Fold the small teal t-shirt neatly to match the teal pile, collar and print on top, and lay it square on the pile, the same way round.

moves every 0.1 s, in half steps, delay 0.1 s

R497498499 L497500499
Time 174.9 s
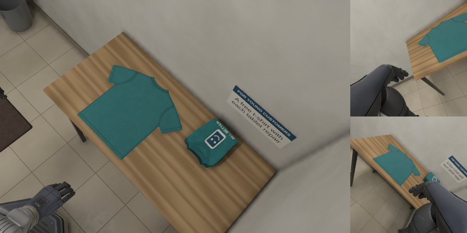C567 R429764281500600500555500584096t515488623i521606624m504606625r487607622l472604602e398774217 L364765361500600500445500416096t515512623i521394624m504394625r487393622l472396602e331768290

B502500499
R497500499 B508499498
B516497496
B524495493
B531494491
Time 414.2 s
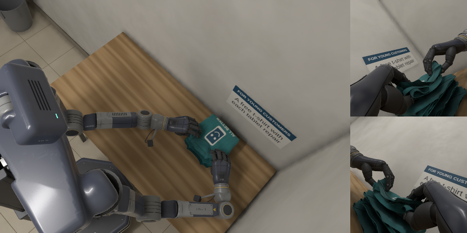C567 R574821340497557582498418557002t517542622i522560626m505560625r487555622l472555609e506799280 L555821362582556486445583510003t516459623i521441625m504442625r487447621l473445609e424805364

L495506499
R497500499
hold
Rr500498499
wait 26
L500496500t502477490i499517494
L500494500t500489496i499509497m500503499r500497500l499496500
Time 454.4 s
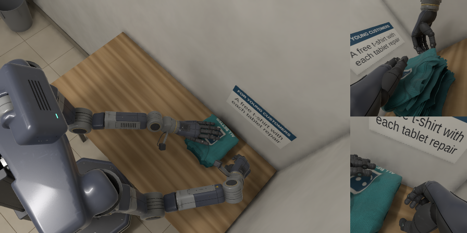C567 R593822332488594531575488565030t515524624i521569625m504569625r487570622l473572610e508797283 L562829359556583494418556509029t553395574i526357597m505347601r482355597l460376584e434802366

L515490489t503501500
L515490487
L517490486
L518490487
L520494486
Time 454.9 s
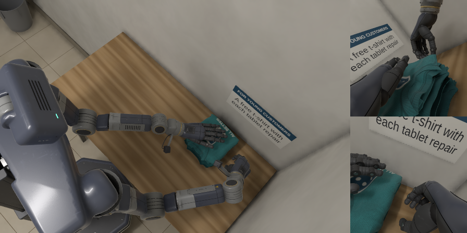C567 R593822332488594531575488565030t515524624i521569625m504569625r487570622l473572610e508797283 L567827356556583494418556509029t556396574i526357597m505347601r482355597l460376584e439800364

L522494485
L514494488
L503496494
hold
hold
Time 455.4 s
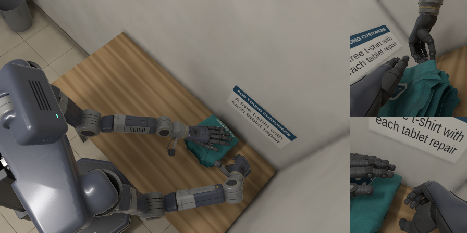C567 R593822332488594531575488565030t515524624i521569625m504569625r487570622l473572610e508797283 L571826354556583494418556508030t556396574i526357597m505347601r482355597l460376584e443798362

hold
R497498502
R491498505 L496500498
R487498510 L496502493
R485496511499500498500 L497502490
R485496511 L497502490498500501500
R487498510 L498502492
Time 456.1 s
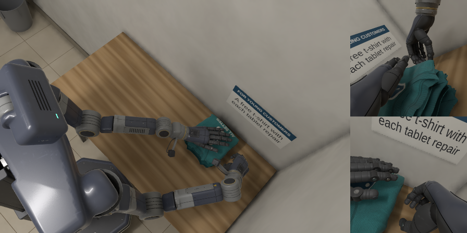C567 R591822334489594531575488565030t515524624i521569625m504569625r487570622l473572610e506799283 L571827352556583494418556508030t556396574i526357597m505347601r482355597l460376584e443798361

R486498508 L498502492
R488498507 L498502492
R488498507 L497504495
R491496508 L496504498
R492496507 L496504498
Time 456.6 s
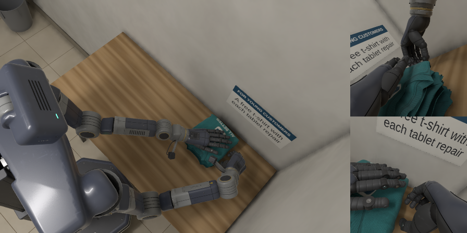C567 R588822336489594531575488565030t515524624i521569625m504569625r487570622l473572610e504800284 L571828350556583494418556508030t556396574i526357597m505347601r482355597l460376584e443798360

R493498504 L496506498
L496506498
L496504500
L496504500
L497506499
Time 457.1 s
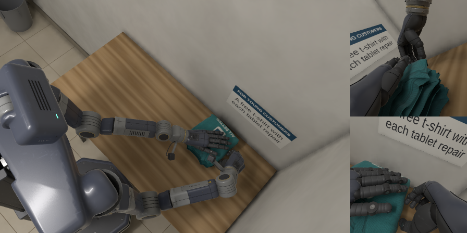C567 R588822337489594531575488565030t515524624i521569625m504569625r487570622l473572610e504800284 L570830350556583494418556508030t556396574i526357597m505347601r482355597l460376584e443798361

L497506499
L497506499
L496508500
L496506500
L497508499
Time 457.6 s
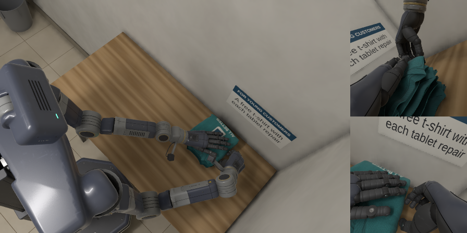C567 R588822337489594531575488565030t515524624i521569625m504569625r487570622l473572610e504800284 L570832350556583494418556508030t556396574i526357597m505347601r482355597l460376584e443798361

L497508499
L497508499
L497508499
L497508499
L496510500
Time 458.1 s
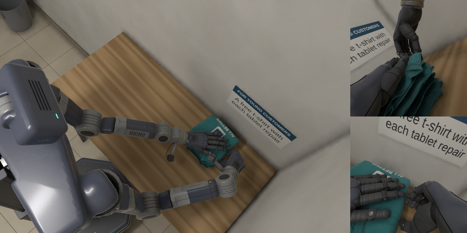C567 R588822337489594531575488565030t515524624i521569625m504569625r487570622l473572610e504800284 L570835350556583494418556508030t556396574i526357597m505347601r482355597l460376584e443798362

L497508502
hold
L497500499
L497500499
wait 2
Lt499500500
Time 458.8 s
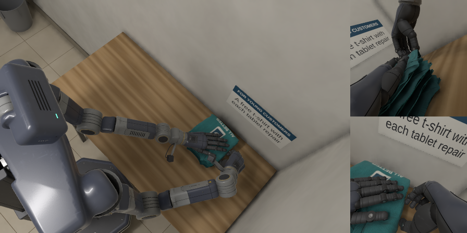C567 R588822337489594531575488565030t515524624i521569625m504569625r487570622l473572610e504800284 L570837350556583494418556508029t556396574i526357597m505347601r482355597l460376584e444797363

L497500499
L497502499
L497502499
L497502499
L497504499
L498504501t501500500m500500501
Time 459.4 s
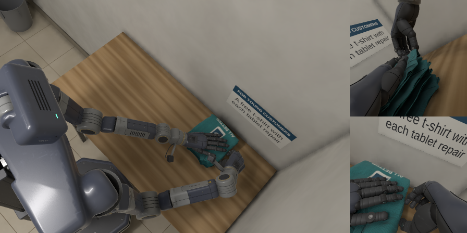C567 R588822337489594531575488565030t515524624i521569625m504569625r487570622l473572610e504800284 L570838350556583494418556508029t555396574i526357596m505347601r482355597l460376584e444797364

L498504501
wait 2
L497504499
hold
Lt499500501
Lt498500501
hold
L497502499
Lt499500501
Lt498500500
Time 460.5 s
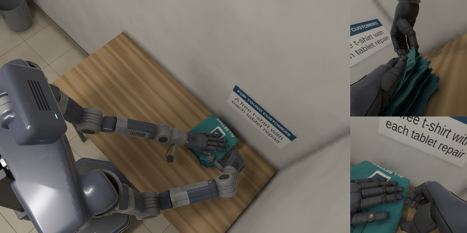C567 R588822337489594531575488565030t515524624i521569625m504569625r487570622l473572610e504800284 L570838350556583494418556508029t554396575i526357596m504346602r482355597l460376584e444797364

hold
Rt500495500i500505500m500505500r500505500l500505500 L497502499
R501498497i500506500m500506500r500506500l500506500 L497498499t498499500
R505498493 L497492499t497499500
R508496491 L497488499
R508496491 L497484499t499500500
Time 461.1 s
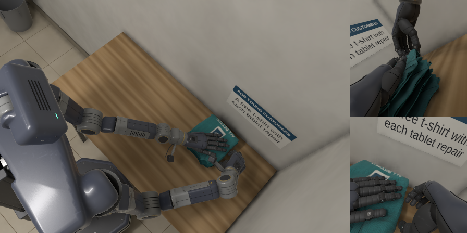C567 R589822336489594531575488565041t515519624i521575625m504575625r487576622l473577610e505799283 L570837350555583494417556508028t550395574i526357596m504347602r482355597l460376584e444797363

R507496492 L497482499t501500500
R505496493 L497482499t503500500
R503496494 L497482499t503500500
R500496496500498500500 L497484499t504501500
R498494497 L497482499500500500500
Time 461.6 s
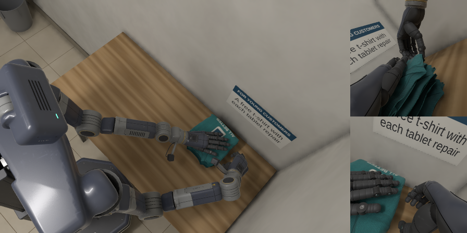C567 R591821334488594531574488566041t515519624i521575625m504575625r487576622l473577610e507798283 L570832350556583494417556508029t555396574i526357596m504347602r482355597l460376584e443798361

R499490498499498498500 L496482500
R496484498500496496500 L494482501
R495482496500496496500 L490480503
R493480495500496496500 L484480505
R493478495 L480480505
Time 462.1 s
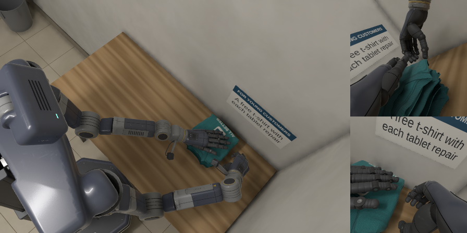C567 R590817332490595530572486568041t515519624i521575625m504575625r487576622l473577610e507798282 L568827351555583494417556508029t556396574i526357596m505347602r482355597l460376584e441799360

R493476495501498497500 L473480506
R492474493501496497500 L470478508
R492474493500496496500 L466478508
R492476493498496497500 L464480509
R492478493499496498500 L462482510
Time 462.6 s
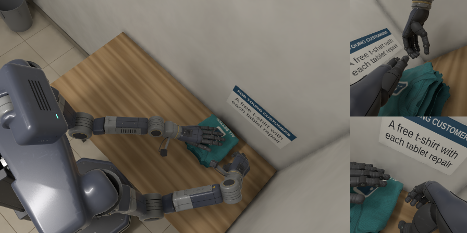C567 R589811331492595530569484570041t515519624i521575625m504575625r487576622l473577610e508798282 L561823352556583494417556508029t556396574i526357596m505347602r482355597l460376584e433802360

R492480493501496497500 L462482510
R490480494 L462482510
R491482496500498496500 L464482509
R491484496500496496500 L466484508
R488484495501496497500 L467486510502498499500
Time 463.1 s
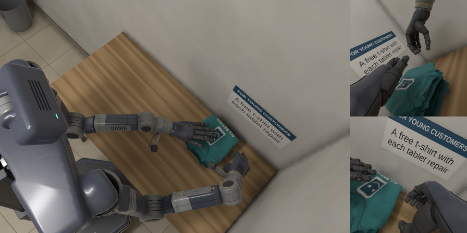C567 R587806329494595530566481573041t515519624i521575625m504575625r487576622l473577610e508798281 L550818355556583494418556508029t556396574i526357596m505347602r482355597l460376584e425805362

R488482495501496497500 L467488510502496499500
R486482496500496496500 L463488508500496500500
R486484496 L463486508499496498500
R485484497499496498500 L463486508499496498500
R485484497501496497500 L461488509500496500500
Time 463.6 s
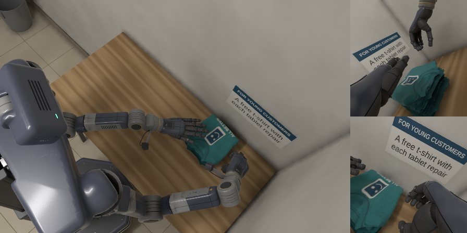C567 R584802328496595529563480575041t515519624i521575625m504575625r487576622l473577610e507798280 L540814358557582497418557505029t556396574i526357596m505347602r482355597l460376584e416807362

R485484497500496496500 L458488508500496500500
R485484497500496496500 L458488508499496498500
R483484498 L458488508501496497500
R481486499499496498500 L458490508502496499500
R480486498501496497500 L457490506500496500500
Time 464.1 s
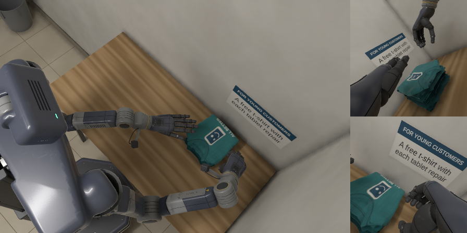C567 R581798327498596529560478577041t515519624i521575625m504575625r487576622l473577610e506799280 L530812360558582499418558502029t556396574i526357596m505347602r482355597l460376584e405808364

R480486498501496497500 L456490507
R482486497500496496500 L454492508500496500500
R481486499 L452492509499496498500
R481488499499498498500 L456494507499496498500
R487492501499498498500 L472496504
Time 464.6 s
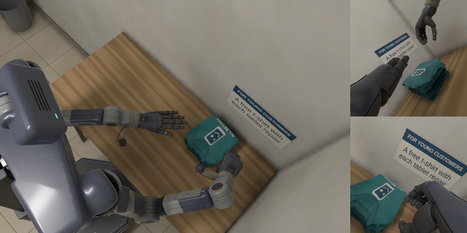C567 R576795327500596529557476578041t515519624i521575625m504575625r487576622l473577610e504800280 L518810362558581501419558499029t556396574i526357596m505347602r482355597l460376584e393807366

hold
hold
hold
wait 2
Lt503502501i500501502l499499498
Lt518518511i498509511m500507506r500502502
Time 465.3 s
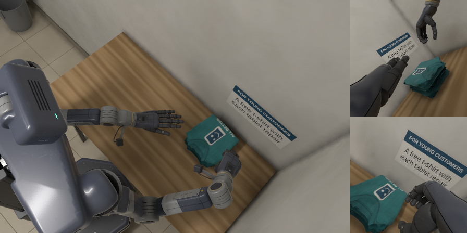C567 R576795327500596529557476579041t515519624i521575625m504575625r487576622l473577610e504800280 L518810362558581501419558498030t556396574i526357597m505347602r482355597l460376585e392807367

Lt522547529i496522520m500519515r502509509l501502503
Lt501575544i496530522m499533519r503520516l505507508
Lt459591541i497528517m499532515r504530519l510515514
Lt444574523i498518509m500525509r503527514l510516514
Lt456545505m500516503
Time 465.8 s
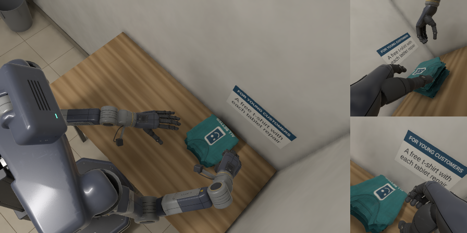C567 R576795327500596529557476579041t515519624i521575625m504575625r487576622l473577610e504800280 L518810362558581501419558499081t552481624i522389622m504382623r486380616l467387596e392807367

Lt480521497r501509503
Lt489507498m500504500r501504502
hold
hold
R494504513499492498500t500505501i500495500m500495500r500494500l500497500 L505498509498496504500t499492501i500512501m500509500r500509500l500507503
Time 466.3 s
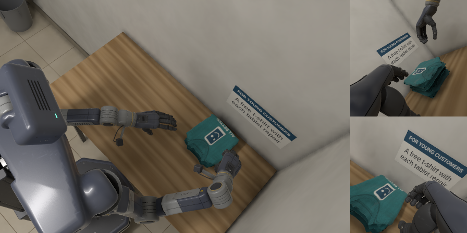C567 R576795327500596529557476579041t515519624i521575625m504575625r487576622l473577610e504800280 L518810362558581501419558498096t516512623i521394624m504394625r488393622l472399604e392807367

R493508527496484498500 L513496515492492507500t500489501i500516501m500513500r500512500l500511505
R493510532496482498500i500495500m500495500l500497500 L516496516491488508500t500488500i500514500m500512500r500511500l500512504
R493510532495484496500t501505499i500497500m500499500l500497500 L516498516491488508500t499488500i500512500m500512500r500511500l500507502
R492508530495484496500t501512497i500493498m500497499 L515498514491490508500t499487500i500506500m500512500r500511500l500504500
R491508528495482499500t500500499i500499500m500499500 L515496514491490508500t500494500i500506500m500511500r500511500l499500499
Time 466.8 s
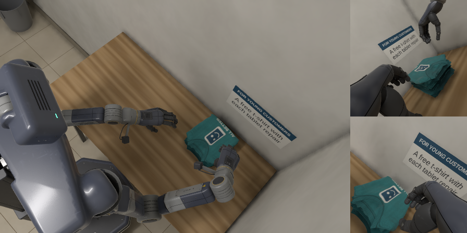C567 R574798334499597525545478587029t515525624i521569625m504570625r487570622l473573610e507799281 L522809366553585500416552487069t515496624i521414625m504410625r488409622l473416611e400808365

R493510527495482499500t500497500i500501500 L517496513491488508500t500495500i500504500m500505500r500504500l499498498
R493510527495484496500 L517498513491488508500t501500500i500501500m500500501r500504500
R493510527495484496500t500497501 L515498514491490508500t500491500i500504500m500502500l500500498
R492508526496484498500 L514496513492490509500t500497500i500501500m500502500l500500499
R493508525496482498500 L514496513492488509500t500490499i500506499m500504499l500501500
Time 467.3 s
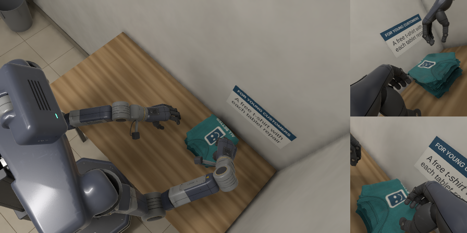C567 R573801342497598520528482594030t515524624i521569625m504569625r487570622l473572610e510797283 L527809370545589496414542473052t515486624i521420625m504419625r488418622l473416609e410808363

R494510522495482496500 L516498512491488508500t500501500i500499500m500501500
R494510522495484496500 L515498510491490508500
R494510522496484498500 L515496510491490508500m500499500
R493510520496482498500 L513498511491490508500
R494510517495482496500 L513498511491488508500t500501500
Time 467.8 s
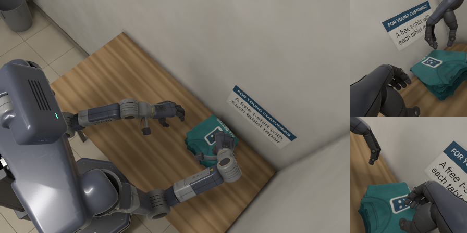C567 R572804348496599515513485598030t515524624i521569625m504569625r487570622l473572610e514794285 L531809373539592493414533461052t515486624i521419625m504419625r488418622l472417609e420807362

R494510517495484496500 L515498510491488508500
R493510516495484499500 L514498508491490508500
R494510513495484499500 L512498509492490507500
R495510512495484496500 L512498509492490507500
R494510510495482496500 L511500507492490507500e530490487
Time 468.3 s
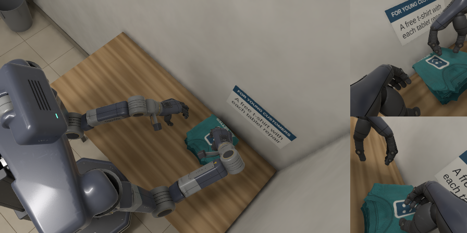C567 R571808352497599510497490599030t515524624i521569625m504569625r487570622l473572610e517791287 L535809375533594489416523450053t515487624i521419625m504419625r488418622l472417609e428804361

R496508509496482498500 L513500506493492504500
R495510507496484498500 L512500505494494501500
R496510505496486498500 L511502507495492503500
R496510505496490498500 L513504506493492504500
R496510505 L512506505492494502500
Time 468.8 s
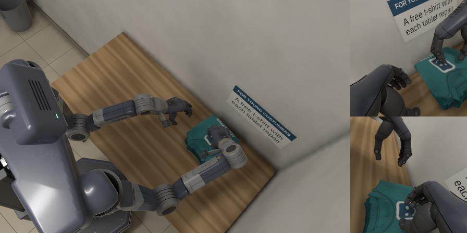C567 R571811353498600506481494598030t515524624i521569625m504569625r487570622l473572610e520789288 L539810377530594485420516442053t515487624i521419625m504419625r488418622l472417609e434802359

R497512502 L512506505494494501500
R497512502 L514508504494494501500
R497510502 L513508502494492501500
R497510502 L513510502495492503500
R497512502 L513510502495494503500
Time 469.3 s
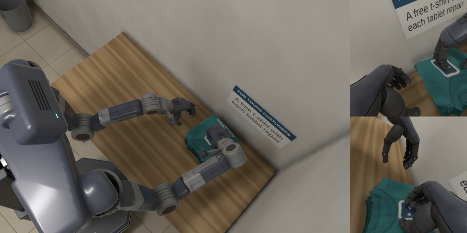C567 R570814354499600505480495598030t515524624i521569625m504569625r487570622l473572610e519790288 L544812377529594481424510436053t515487624i521419625m504419625r488418622l472417609e438800358

R497512502 L513510502494494501500
R497510502 L512512500492492502500
R497510502 L513510499492492502500
R496510500 L513510499495494503500
R496510500 L511510498495494503500
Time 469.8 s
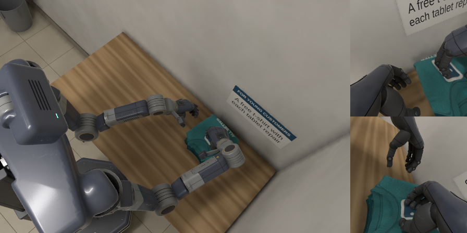C567 R570818355499600505480495598030t515524624i521569625m504569625r487570622l473572610e518791288 L548816377528593476428504431053t515487624i521419625m504419625r488418622l472417609e443798358

R497506499 L504506500
hold
hold
L497498499
hold
hold
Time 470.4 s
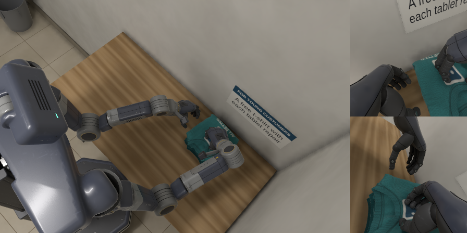C567 R570819354499600505480495598030t515524624i521569625m504569625r487570622l473572610e518791288 L549817377527593475429502429053t515487624i521419625m504419625r488418622l472417609e443797357

R498500501
hold
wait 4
R496500500
hold
hold
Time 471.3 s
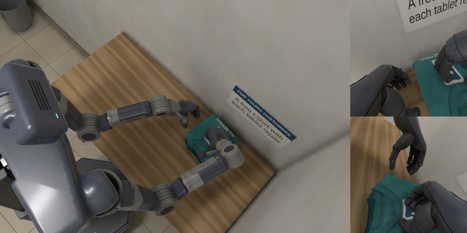C567 R570820354499600505480495598030t515524624i521569625m504569625r487570622l473572610e517791288 L549817377527593475429502429053t515487624i521419625m504419625r488418622l472417609e443797357

hold
hold
R497500499
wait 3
L501500497
L503502494
R498500501 L503504494499500498500
L503504494
L502504492
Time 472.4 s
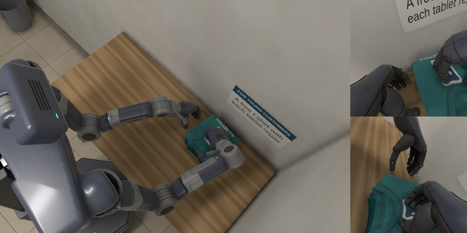C567 R570820355499600505480495598030t515524624i521569625m504569625r487570622l473572610e517791288 L551818376528593475429502429053t515487624i521419625m504419625r488418622l472417609e444797357

L504502491
Rm501501500 L505504493500498500500
R497500499 L503504494
L503504494
L505504493
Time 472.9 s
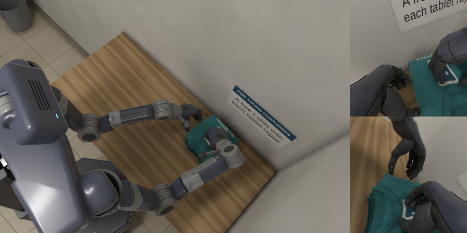C567 R570820354499600505480495598030t515524624i521569625m504570625r487570622l473572610e517791288 L552819374528593475430502429053t515487624i521419625m504419625r488418622l472417609e445796357

Rm500500501 L505506493
R497500502 L503506494
L501502495
Rm499500500 L501500495
R497500499 L503502494
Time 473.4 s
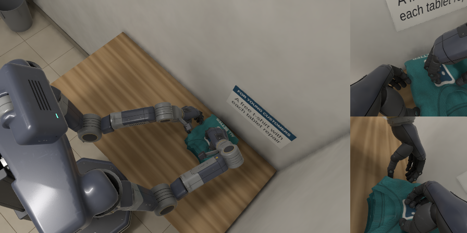C567 R570820355499600505480495598030t515524624i521569625m505569626r487570622l473572610e517791288 L554821372528593475430502429053t515487624i521419625m504419625r488418622l472417609e445796356

L503502494
L501500495
L502500496
L502500496
Ri500501500m500501500 L501500497
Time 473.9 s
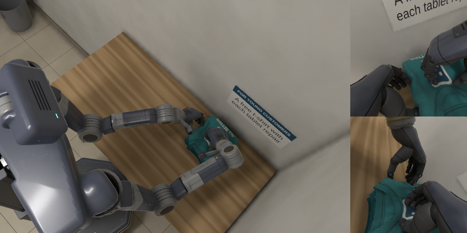C567 R570820355499600505480495598030t515524624i521569625m504569625r487570622l473572610e517791288 L555821371528593475430502429053t515487624i521419625m504419625r488418622l472417609e446795356

L500502496
Ri500501501
hold
Li500501500
hold
Rm501500500 L497500502
L494500506
